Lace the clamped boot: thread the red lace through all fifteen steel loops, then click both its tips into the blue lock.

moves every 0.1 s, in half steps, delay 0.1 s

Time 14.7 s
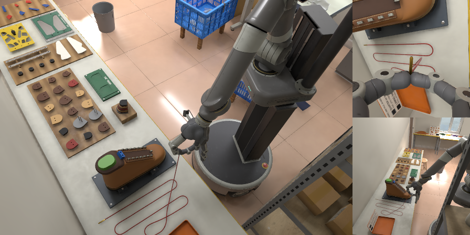C555 R514731370460586469581549531000t500488658i530606671m500508660r470606671e583596438

R479498533504482514500e543504464
R478504524503486512500e536510457
R475504521502486511500e525512462
R475504524500486512500e512512471
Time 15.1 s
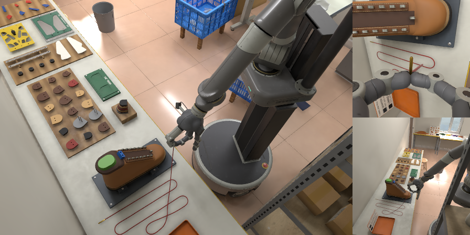C555 R509730377455582465569557545000t500488658i530606671m500508660r470606671e592595432

R472518519498488508500e496522464
R466544506496492505500e476540446
R463564495494494502500e458554437
R461568492493496500500e451558441
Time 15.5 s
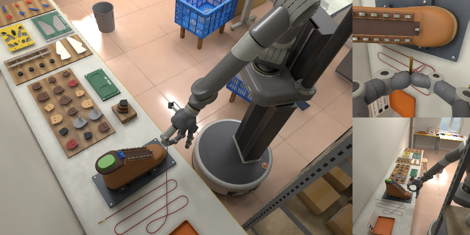C555 R502737380455579459562561549000t500488658i530606671m500508660r470606671e591600424

R466562496493496500500e451558451
R471556495493496500500e454552463
R481540496494496499500e466538477
R490518499
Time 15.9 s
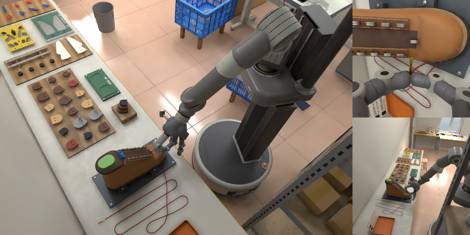C555 R495750378456577454561563548000t500488658i530606671m500508660r470606671e580613413

hold
hold
hold
Re508504490
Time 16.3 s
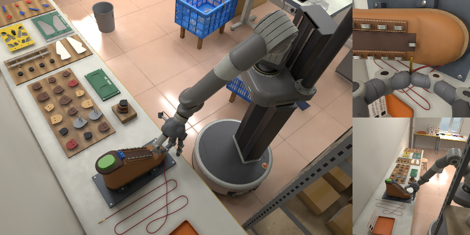C555 R495751378457577453561563548000t500488658i530606671m500508660r470606671e578615412

Re521514474
Re532522462
Re535528458
Re536530457
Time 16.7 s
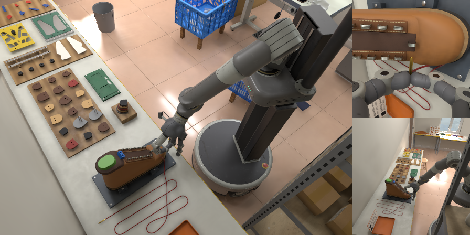C555 R495751378457577453561563548000t500488658i530606671m500508660r470606671e582618407

Re536534457
Re538538456
Re538542456
Re537546459
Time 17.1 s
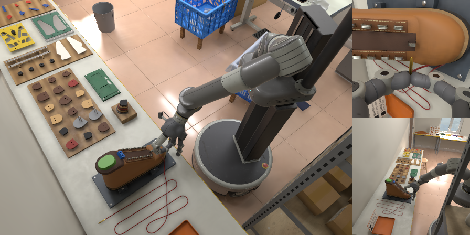C555 R495751378457577453561563548000t500488658i530606671m500508660r470606671e590625398

Re536552460
Re537552461
Re536554464
Re535558465
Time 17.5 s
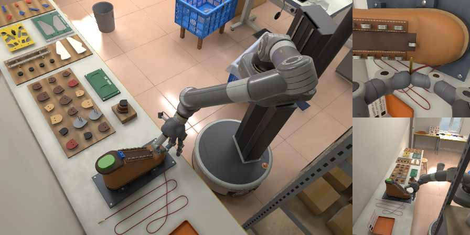C555 R495751378457577453561563548000t500488658i530606671m500508660r470606671e598636389

Re528548474
hold
hold
hold
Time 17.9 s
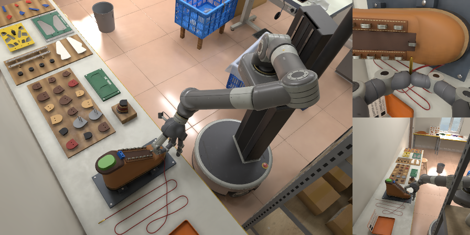C555 R495751378457578454561563548000t500488658i530606671m500508660r470606671e604645384

R500500500
hold
R497500499496498498500
R496504501491492494500
R496506501488488489500
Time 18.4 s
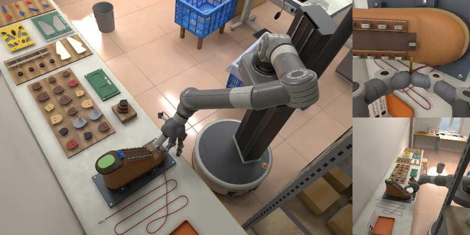C555 R494751378458577452561563548000t500488658i530606671m500508660r470606671e602645384

R494506502486486486500
R496506501484486487500
R494506499484486487500
R494506499486486486500
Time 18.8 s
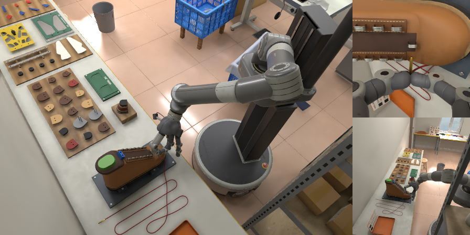C555 R494753377470575441562562547000t500488658i530606671m500508660r470606671e588642389

R493506500486486486500
R492504503486488490500
R492504506491494494500
R492504506
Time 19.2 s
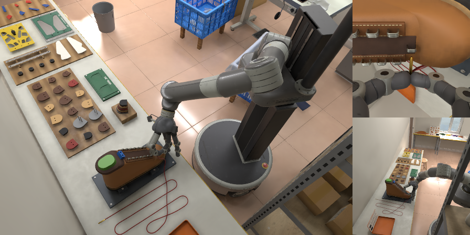C555 R492754377483570431564561547000t500488658i530606671m500508660r470606671e574642395

R491504504499502498500
R490504507499504498500
R491504508500506500500
R493504507504510502500e514508488
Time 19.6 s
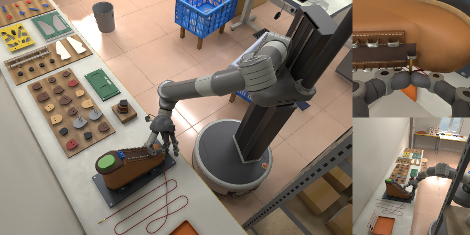C555 R490755378483569430565561545000t500488658i530606671m500508660r470606671e571643396

R493506504508512504500
R492506503512512507500
R493504504514510510500
R495504503516508513500
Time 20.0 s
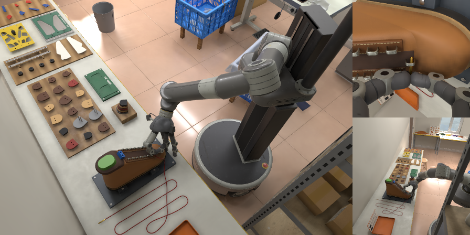C555 R489756379477571434567561543000t500488657i530606671m500508660r470606671e575644393

R497504502517506515500
R499504503518502517500
R498502504517500518500
R499502503514500514500i500499501
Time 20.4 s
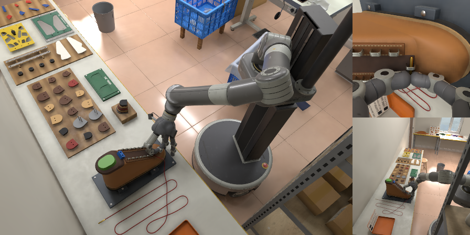C555 R487757380466576445562562548000t500488658i530606670m500508660r470606671e586648387

Rt500502499i500499501m500496498
Ri500501500m500497498r500502499
Ri500502499r500503498
Ri500502498
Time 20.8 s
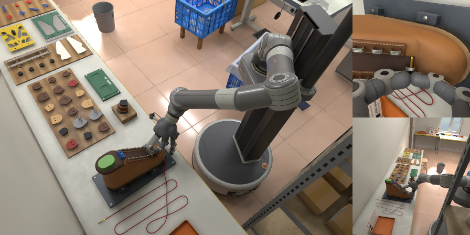C555 R487757381461577450558563552000t500488658i530606670m500507660r470606671e591650385

Ri500503498r500503498
Rt500499500i500508495m500501499r500508495
Rt500497500i500513491m500505499r500512492
Rt500496500i500513489m500507500r500513491
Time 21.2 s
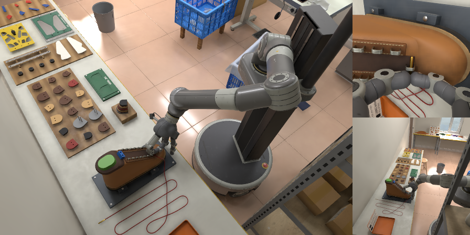C555 R487757381461577450558563552000t500488658i530609668m500507660r470609668e591650385

Rt500496500i500509492m500507500r500509492
Rt500497500m500506501
Rm500506501r500503497
Rm500505502
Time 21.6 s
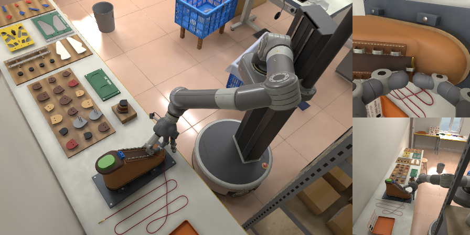C555 R487757381461577450558563552005t500484658i530623658m500512659r470621660e591650385

Rm500505502
hold
R503500501501498502500m500505503r500505496
R508494504502496503500
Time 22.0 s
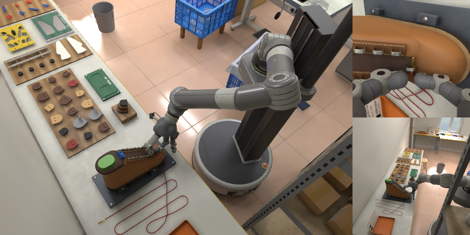C555 R487757381461578451558563552008t500483657i530624657m500514659r470622660e591650385

R512492504508490509500r500503497
R513494501518482517500m500499500e543526481
R511498498530472523500m500497499e557548474
R509502496537466531500
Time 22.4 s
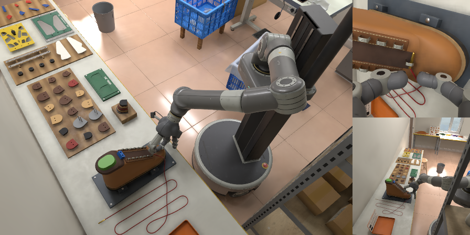C555 R489756382459579454546561565011t500483657i530624657m500518661r470625657e597652383

R509504496539462534500
R512504497542462535500m500498499
R511504498538466532500
R509504496531472525500
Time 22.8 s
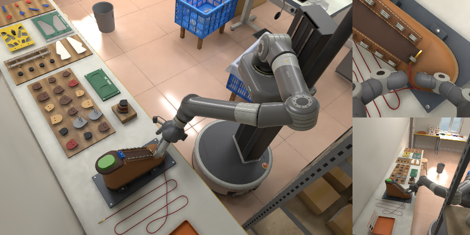C555 R492757381450580466509544589009t500483658i530624657m500515660r470625656e613667377

R503502498521480517500
hold
hold
R501500502
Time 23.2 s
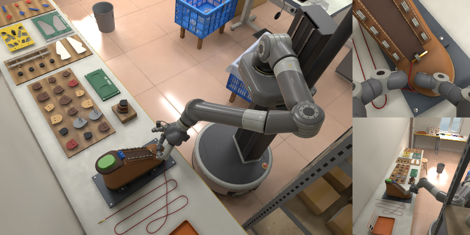C555 R492757381446578469493532594008t500483658i530624657m500514660r470625656e622677377

hold
hold
R496508498499508503500
R495514496499514506500
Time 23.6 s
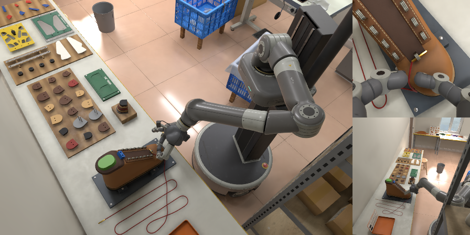C555 R492757381446578469494533594008t500483658i530624657m500514660r470625656e622677377

R497514495499512506500
R494510494
R492508496499504503500
R493508497
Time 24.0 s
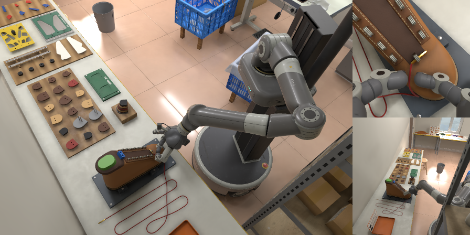C555 R491760380441576473500533594008t500483658i530624657m500514660r470625656e624681377

R498508497500500500500m500501501
R497510495
R497510495m500502502
Rm500503503
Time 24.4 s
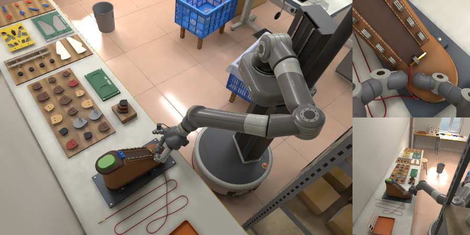C555 R490760380440576474501533594007t500483658i530624657m500513658r470625656e624681377

hold
Rm500504504
Rt500504500m500500503
Rt500505500m500498502
Rt500505500
Rt500504500m500497502
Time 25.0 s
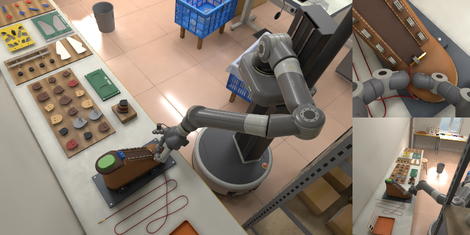C555 R490760380440576475501533594002t500486658i530624657m500511658r470625656e624681377

Rt500504500
Rt500504500m500497502
Rt500504500m500497501
Rt500505499m500497501
Rt500505499m500496501
Rt500505499
Rt500505499
Rm500495500
hold
R498508497499500503500m500495500
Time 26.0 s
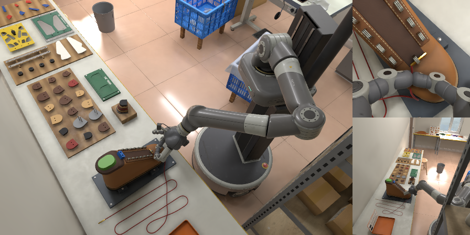C555 R490760380440576474501533594000t500491659i530624657m500509660r470625656e624681377

R497506499501500504500e508520502
R496506501503502508500e517532503
R492504503503504512500t500502498m500499499
R491504504504504514500t500504497i500498502m500496498r500497503
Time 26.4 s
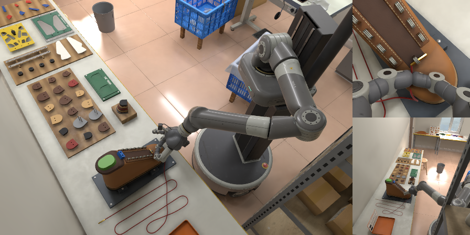C555 R490760380437574475501532595000t500491660i530624657m500509661r470625656e627684377

R492504506505506516500t500505496i500494505m500494496r500493506
R493502504505510518500i500493506m500494497r500493506
R496502505504514521500i500492506r500492506
R497502502504510514500i500492506r500492506
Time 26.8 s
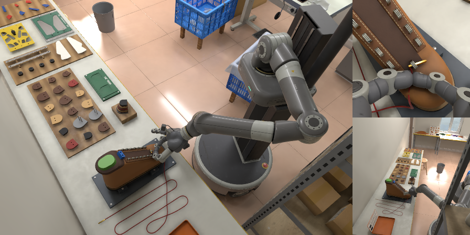C555 R488759381427566482503529596000t500491659i530619662m500509660r470619662e633692379

Ri500492506r500492506
Ri500492505r500492505
Ri500492505r500492505
Ri500492505r500494504
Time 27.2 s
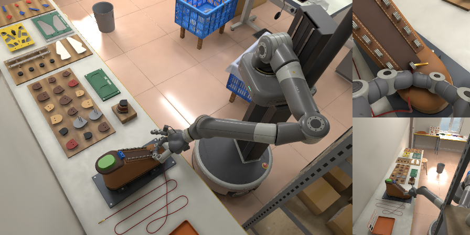C555 R488759382423563486504527596000t500491659i530609669m500509660r470609669e637695380

Rt500503498i500497502m500495498r500498501
Rt500498498i500507496m500500499r500508495
Rt500492499i500516489m500506500r500515489
Rt500491500i500517488m500508500r500516489
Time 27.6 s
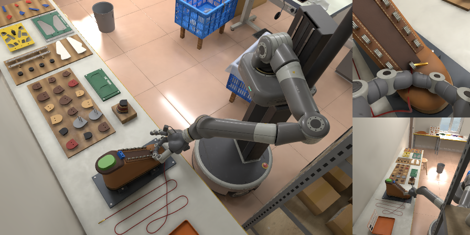C555 R488759382423563486504527596000t500490659i530606671m500509660r470607670e637695380

R500500500t500492500i500513490r500512490
Rt500493500i500507494m500505501
Rm500504501r500503497
Rt500496501
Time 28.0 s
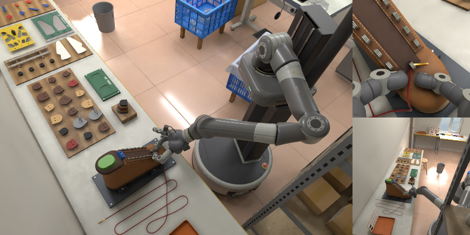C555 R488759382423563486504527596011t500482657i530624658m500516659r470624657e637695380

Rt500497501i500503497
Rm500502501
R501496502t500498502
R507490507497502499500t500499501i500502498
R509484511488508493500t500502500i500501499m500496499r500497503
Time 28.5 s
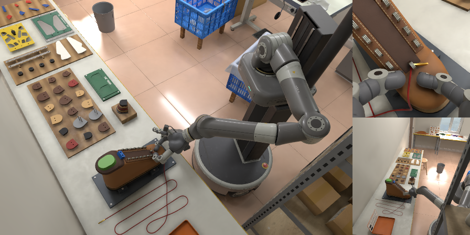C555 R488759382424563486505528596016t500479658i530622659m500518660r470624657e637695380

R506486513477518484500t500504498i500496503m500494497r500494505
R500492512468526473500i500494505r500493506e447402482
R496496512458532465500t500501501i500505496m500501501r500503498e426386489
R496494512452538460500t500499501i500506495m500503502e406370500
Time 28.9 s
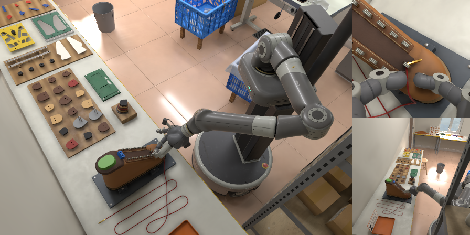C555 R490757384431571483524544587008t500482657i530615665m500513658r470619661e632681378

R494494513448544458500t500499501i500505496
R492496513445546457500i500505496
R491498511444550458500
R491498511444556458500
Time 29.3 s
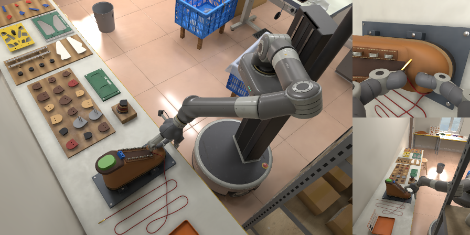C555 R489756387448581473565558549011t500481658i530621660m500516660r470624658e610653380

R491500511448556460500i500503497e404426551
R489500509454552466500i500503497e419446548
R491502508462542472500i500503497e437460542
R494500506471530478500i500504496e454474532
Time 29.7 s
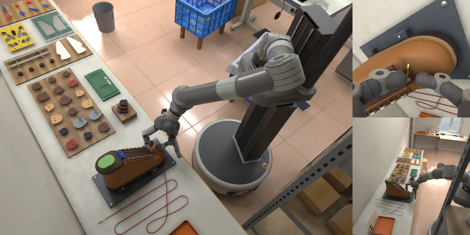C555 R487756388456582462588547500011t500481658i530622660m500516660r470624658e589636391

R498500504485516488500e475488517
hold
hold
hold
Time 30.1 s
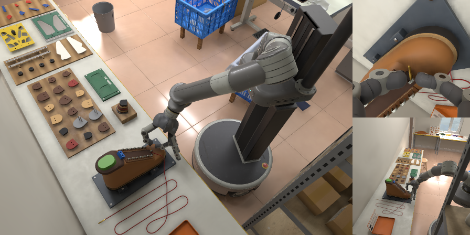C555 R486756389459581458591537481011t500481658i530622659m500516660r470624658e583632395

R494506499497504492500
R492512496493510483500
R491512497495510484500
R492510498496506491500
